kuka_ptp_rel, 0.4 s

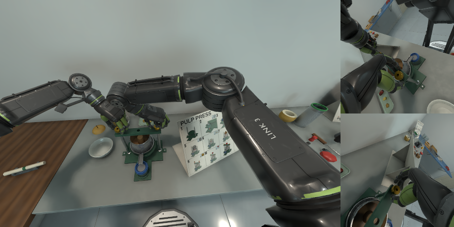R joints 103 -8 -104 74 93 -114 158, 456 26 226, 0 0 -100, 17 -99 0, 36, tips 15 21 124, 24 72 125, 6 72 125, -10 41 66, -21 40 59. L joints 92 50 -91 87 127 -82 -78, 453 203 223, 0 0 -100, 39 92 0, 36, tips 15 -21 124, 24 -72 125, 6 -72 125, -10 -41 66, -21 -40 59. Torso joints 449. Base. Camera 109 -4 624, 73 -6 -68, -8 -100 0

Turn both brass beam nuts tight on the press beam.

R: PTP_REL {A1 2.90, A2 11.72, A3 0.21, A4 24.39, A5 -18.24, A6 16.14, A7 -30.66}
R: GRIP(36.3)
L: PTP_REL {A1 6.88, A2 11.46, A3 -8.00, A4 18.90, A5 -16.47, A6 26.06, A7 46.65}
L: GRIP(36.8)
L: SET_little({little_x -0.4, little_y 1.1, little_z 0.8})
SET_torso({t1 -0.8})
